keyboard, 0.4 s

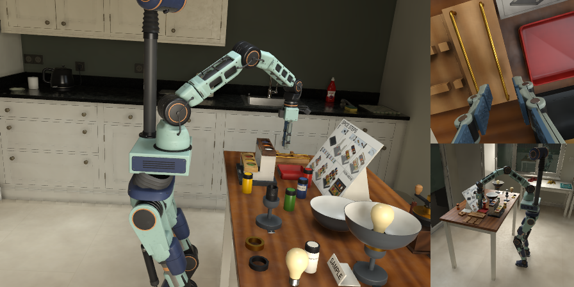R 372 503 1741, 0 100 1, 2 1 -100, 34. Base. Camera 624, 2 29 96, 100 -6 0

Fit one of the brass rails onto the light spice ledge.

> d9 f46 w2
